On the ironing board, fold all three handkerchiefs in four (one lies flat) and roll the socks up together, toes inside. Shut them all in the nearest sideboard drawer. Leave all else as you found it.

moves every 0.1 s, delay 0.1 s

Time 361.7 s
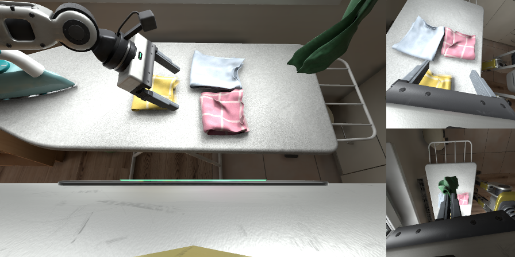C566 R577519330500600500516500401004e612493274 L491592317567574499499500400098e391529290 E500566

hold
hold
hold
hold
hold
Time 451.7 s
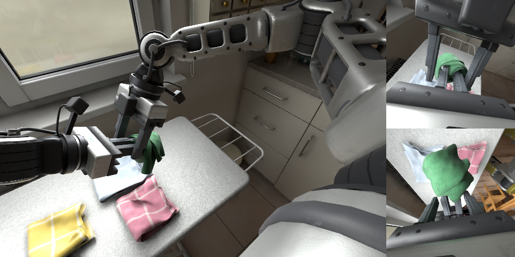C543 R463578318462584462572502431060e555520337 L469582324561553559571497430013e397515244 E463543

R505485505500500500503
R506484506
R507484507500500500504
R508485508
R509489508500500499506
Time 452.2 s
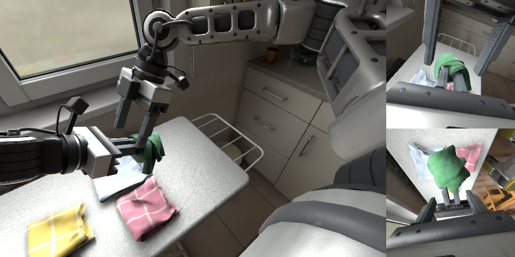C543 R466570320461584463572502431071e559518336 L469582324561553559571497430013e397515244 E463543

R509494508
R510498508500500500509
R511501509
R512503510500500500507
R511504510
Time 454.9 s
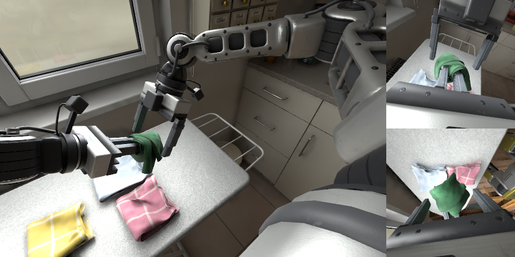C543 R474582325462584462572502431103e566523335 L469581324561553559571497430013e397514244 E463543

R494513494
R494513494500500500495
R495509495
R497505497
R499502499
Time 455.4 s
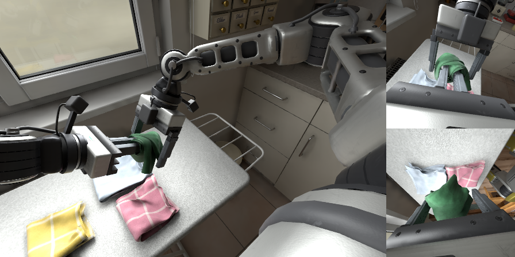C543 R471588322462584462572502431098e562526336 L469581324561553559571497430013e397514244 E463543

hold
R500500500
R500500500500500500490
R499500500
hold
hold
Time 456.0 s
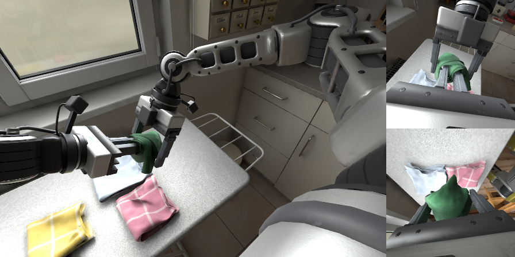C543 R471589322462584462572502431088e562526336 L469581324561553559571497430013e397514244 E463543

R500500501501500500490
R499500501
R498499501500500500490
hold
R499500502500500500490
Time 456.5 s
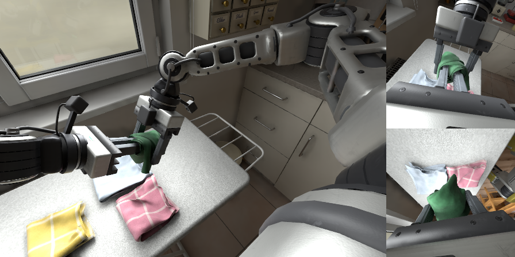C543 R470589322462585463572502431068e561526336 L469581324561553559571497430013e397514244 E463543

R499500502
R498500501500500500490
R498500501
hold
hold
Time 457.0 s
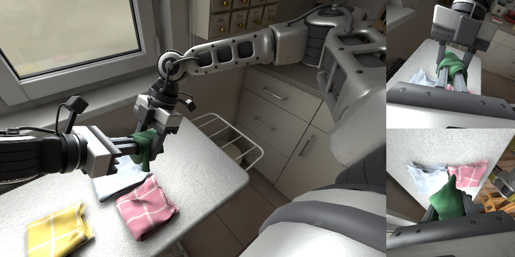C543 R469589323462585463572502431048e560526337 L469581324561553559571497430013e397514244 E463543

R500500500500500500490
hold
R500500500500500500490
hold
R499499500
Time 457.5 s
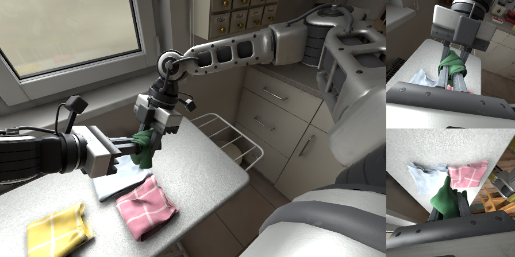C543 R469589323462585463572502431029e560526337 L469581324561553560571497430013e397514244 E463543

R499499500500500500490 L501500501500500500497
hold
hold
hold
R499499499500500500490
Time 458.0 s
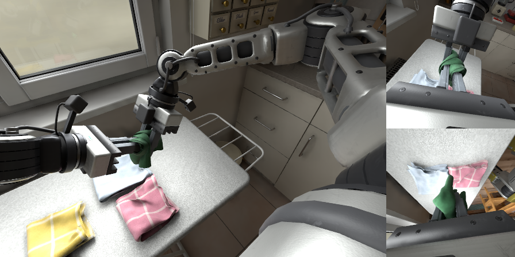C543 R469589324462585463572502431020e560526337 L469581324560553560571497430010e397514244 E463543

hold
hold
hold
R499499500500500501493
hold
hold
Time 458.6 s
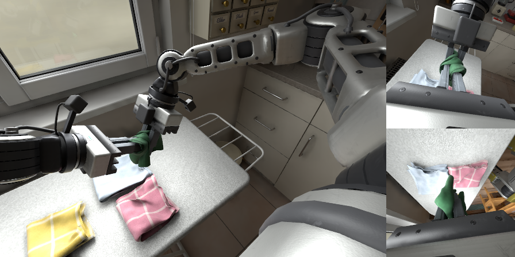C543 R469589324462585463572502431012e560526337 L469581324560553560571497430009e397514244 E463543

hold
R499499499500500500494
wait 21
L501501500
L501501499500500500503
hold
L501500498500500500504
L500499498
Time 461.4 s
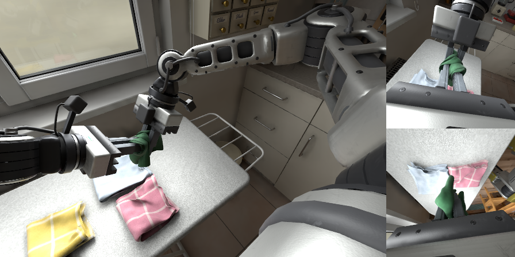C543 R469589324462585463572502431011e560526337 L469581324560553560571498430012e397514243 E463543

L498499497
L497498496
L496497495
L495496495
L494495495
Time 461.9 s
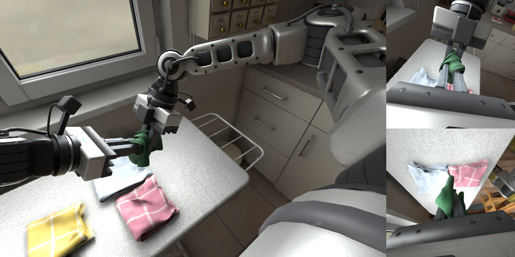C543 R469588323462585463572502431011e560526337 L467580322560553560571498430013e396513242 E463543

L494495495
L494495495
L495495495
L495495495
L496495495
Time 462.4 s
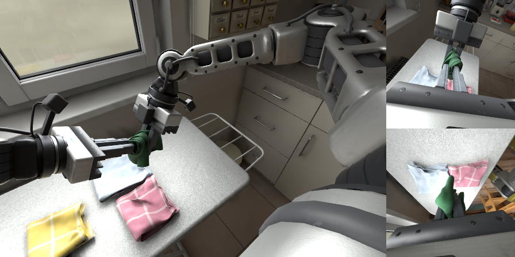C543 R469588323462585463572502431011e560526337 L464577319560553560571498430013e394509238 E463543

L496495496
L495495496
L495495496
L496495496
L496495496
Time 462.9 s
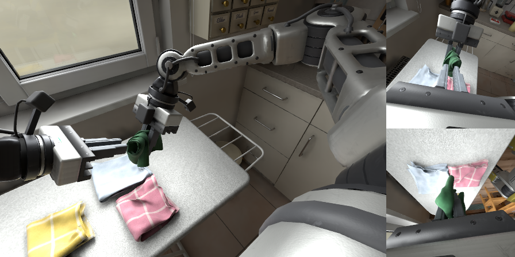C543 R469588323462585463572502431011e560526337 L462574317560553560571498430013e394506235 E463543

L496495496
L496494496
L496494496
L497495497
L498497498
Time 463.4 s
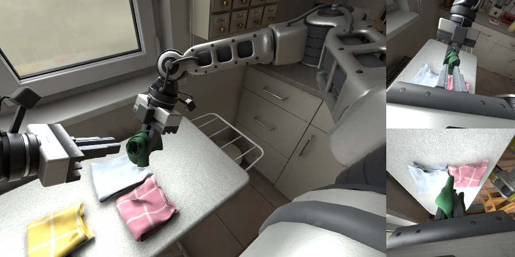C543 R469588323462585463572502431011e560526337 L460571314560553560571498430013e393503232 E463543

L499499499
hold
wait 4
R501500502501500500500e499497500
R503500504503500499500e502493499
R506500507505501498500
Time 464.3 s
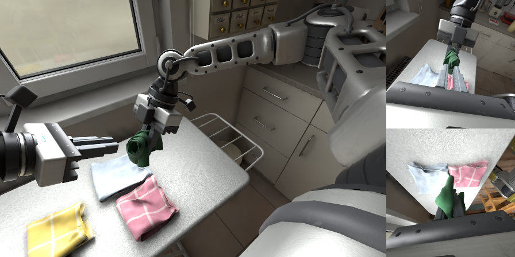C543 R469589324462585463572503431011e560525337 L459571314560553560571498430013e393502231 E463543

R509501509507501498500 L500500499
R512501512510501497500
R513501514512502497500
R512501514512502497500
R512501513511501497500
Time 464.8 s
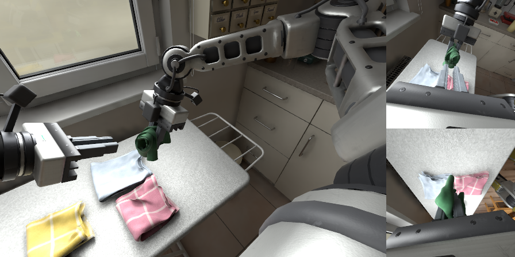C543 R474588329465591478571510430011e564521335 L459570314560553560571498430013e393501231 E463543

R511502513512501496500
R511503513512502496500
R510502512512502497500
R510502512512502497500
R510503512512501497500
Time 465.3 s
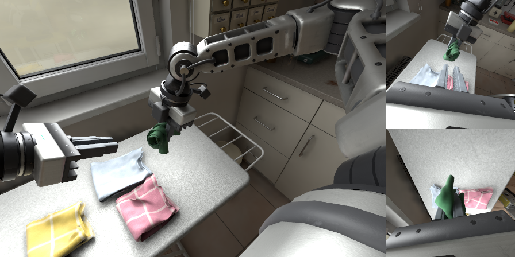C543 R481590336471596499570520431011e566519334 L459570314560553560571498430013e393501231 E463543

R509503511512501497500
R509504510511502497500
R508504510511502498500
R508505511510501502500e508500497
R507507511509500506500
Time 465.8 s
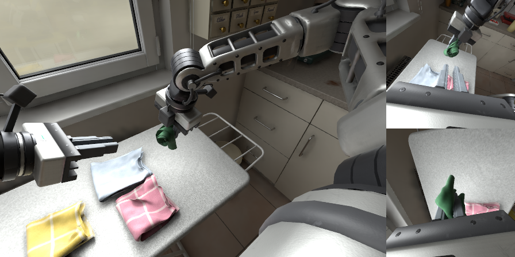C543 R485591342476595520569531435011e567518334 L459570314560553560571498430013e393501231 E463543

R507510510508500509500
R507513509508500509500
R506514509508500509500e520521493
R506515509508500508500
R506517508508500508500
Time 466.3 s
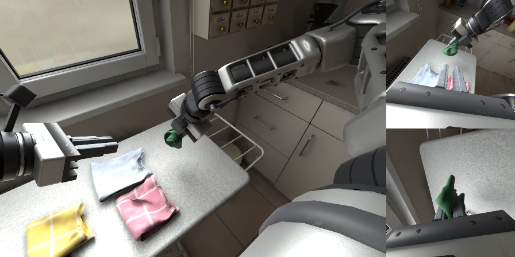C543 R489597347464587534563549440011e577525330 L459570314560553560571498430013e393501231 E463543

R504516506508500509500
R504515504507500508500e511517493 Le500500500
R504515502506500506500e509516494
R505515498504500504500
R505514495503500503500
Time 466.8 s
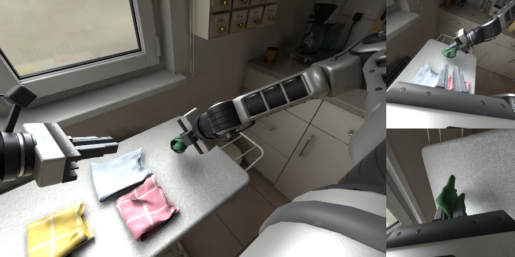C543 R492606350453576544556564448011e583534327 L459571314560553560571498430013e393502231 E463543

R504510495502499503500
R503506497e505509495
R503504497501500501500e508513493
R502505496e508517492
R502504497501500501500e510518490
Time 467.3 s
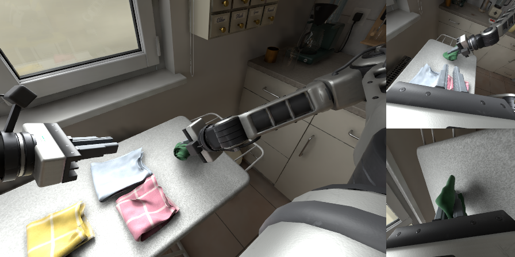C543 R493611348450573546554568450011e586538325 L459571314560553560571498430013e393501231 E463543

R503504498e511521487
R501504496501499501500e510521487
R501504495e508521487
R503504497501500501500e510520485
R507504499e511517483
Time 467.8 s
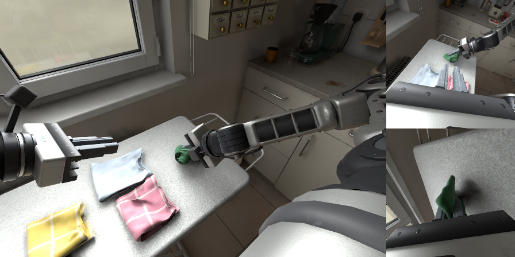C543 R494613346449572547553569451011e590549319 L459570314560553560571498430013e393501231 E463543

R506503499501501501500e509514485
R504502499e505511489
Re502506495
hold
hold
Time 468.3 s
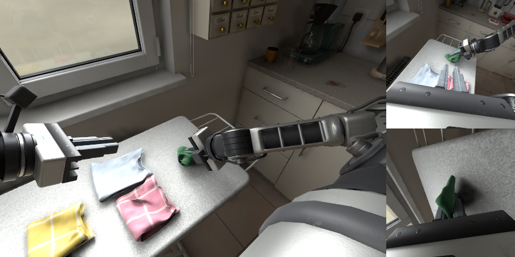C543 R497615345449572548552570451011e594556312 L459571314560553560571498430013e393502231 E463543

hold
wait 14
R500500500499500499500
R501500500498500498506
R501500500497500496500
R501500499495500494510
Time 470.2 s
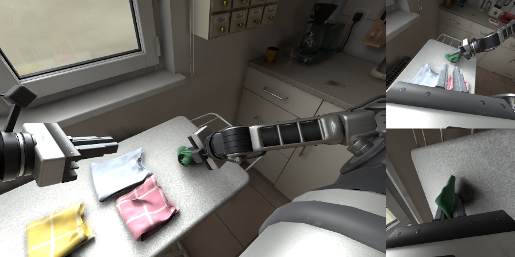C543 R497615345450574546554568450012e594555313 L459570314560553560571498430013e393501231 E463543

R500500499494500493500
R501500498493500493497
R502500498493500492500
R502500498493500492507
R501500498493500492500
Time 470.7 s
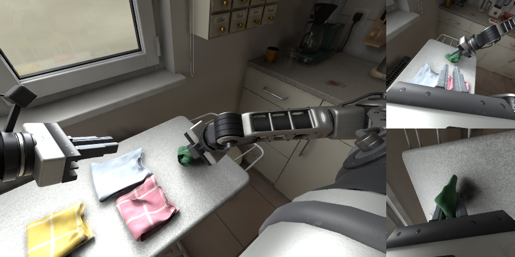C543 R498614344461585537562553442021e590557316 L459570314560553560571498430013e393501231 E463543

R502501498493500492505
R502501498492500492500
R502501498492500493508
R503501498494500493500
R503501497495500494507
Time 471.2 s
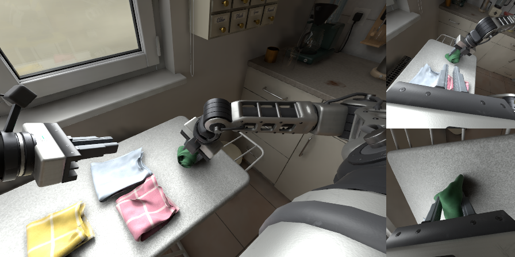C543 R499615343474593524568536436039e585559319 L459570314560553560571498430013e393501231 E463543

R503501497495500495500
R503501497495500495508
R504501497496500495500
R504500497496500495508
R503500497496500496500
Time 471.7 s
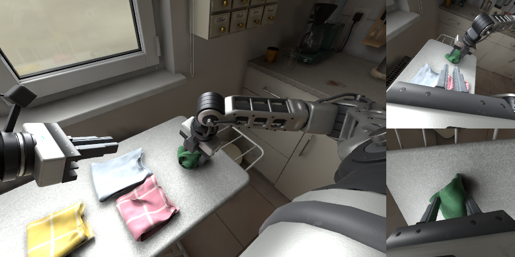C543 R501615341483597516571523434062e581561321 L459570314560553560571498430013e393501231 E463543

R503501497497500497507
R504501497497500497500
R504500496497500497508
R503500497498500497500
R503500497498500497506
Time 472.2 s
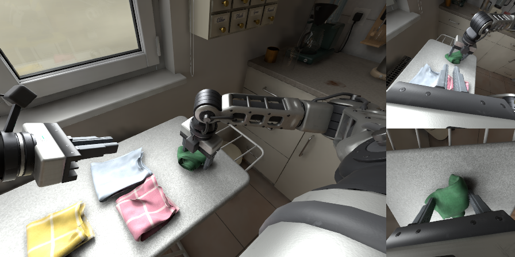C543 R503615340489599510572515433077e580561321 L459570314560553560571498430013e393501231 E463543

R503500497498501498500
R503500498498500498500
R502500499
R501500499499500499500
hold
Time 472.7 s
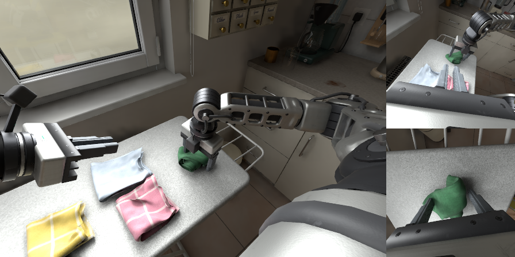C543 R504615338492599507573511432083e579561322 L459570314560553560571498430013e393501231 E463543

hold
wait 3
R500500500500500500503
hold
R500499500501500501503
R500498500503500503500
